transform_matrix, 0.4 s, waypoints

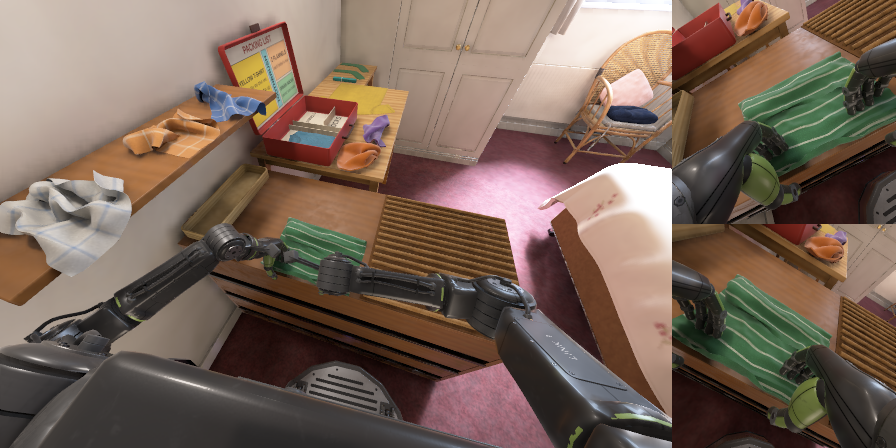R 371 105 712, -14 21 -97, 98 -10 -17, 50, tips 15 15 125, 21 79 125, 4 80 125, -13 79 121, -27 82 110. L 387 251 712, -19 -17 -97, -98 10 17, 50, tips 15 -15 124, 22 -79 125, 4 -80 125, -13 -79 121, -28 -81 109. Base. Head 12 50. Camera 96 18 1313, 63 13 -77, 21 -98 0
right matrix: 0.134 0.980 -0.144 0.371 0.973 -0.102 0.208 0.105 0.189 -0.168 -0.967 0.712; gripper: 0.050; thumb: 0.015 0.015 0.125; index: 0.021 0.079 0.125; middle: 0.004 0.080 0.125; ring: -0.013 0.079 0.121; little: -0.027 0.082 0.110
left matrix: -0.068 -0.980 -0.188 0.387 -0.979 0.102 -0.175 0.251 0.190 0.172 -0.967 0.712; gripper: 0.050; thumb: 0.015 -0.015 0.124; index: 0.022 -0.079 0.125; middle: 0.004 -0.080 0.125; ring: -0.013 -0.079 0.121; little: -0.028 -0.081 0.109
base: 0.000 0.000 0.000
head: 0.208 0.872

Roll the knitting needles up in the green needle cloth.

right matrix: 0.135 0.980 -0.147 0.352 0.973 -0.103 0.205 0.107 0.186 -0.171 -0.968 0.709; gripper: 0.052; thumb: 0.015 0.014 0.125; index: 0.021 0.080 0.125; middle: 0.004 0.081 0.126; ring: -0.013 0.080 0.121; little: -0.027 0.083 0.110
left matrix: -0.068 -0.980 -0.188 0.369 -0.979 0.102 -0.176 0.253 0.192 0.172 -0.966 0.711; gripper: 0.051; thumb: 0.015 -0.014 0.124; index: 0.021 -0.079 0.125; middle: 0.004 -0.080 0.126; ring: -0.013 -0.080 0.121; little: -0.027 -0.083 0.109
head: 0.206 0.872
